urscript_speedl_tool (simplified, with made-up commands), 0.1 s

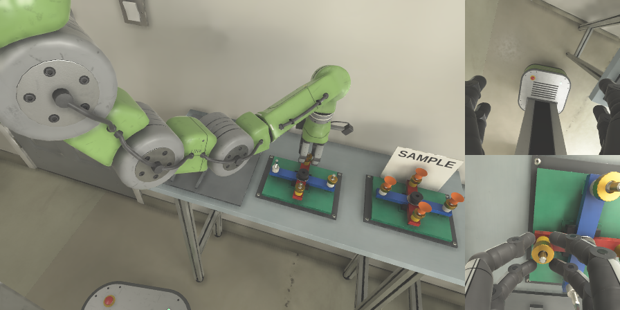R 223 648 588, -1 100 1, -21 1 -98, 15, tips 18 -16 147, 18 16 147, -18 15 146, -18 -15 147. L -432 552 646, 0 100 0, 100 0 2, 126, tips 18 74 147, 18 -74 147, -18 -74 147, -18 74 147. Base. Camera 721, 0 74 67, 100 0 0

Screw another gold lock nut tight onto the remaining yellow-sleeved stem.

right: speedl(in_tool([0.000, 0.000, 0.000, 0.01, -0.05, -1.92]), a=5)
right: rq_move(224)
right: set_thumb([0.000, 0.000, 0.000])
right: set_index([0.000, 0.000, 0.000])
right: set_middle([0.000, 0.000, 0.000])
right: set_ring([0.000, 0.000, 0.000])
left: speedl(in_tool([0.000, 0.000, 0.000, 0.00, 0.00, 0.00]), a=5)
left: rq_move(0)
left: set_thumb([0.000, 0.000, 0.000])
left: set_index([0.000, 0.000, 0.000])
left: set_middle([0.000, 0.000, 0.000])
left: set_ring([0.000, 0.000, 0.000])
set_base([0.000, 0.000, 0.00])
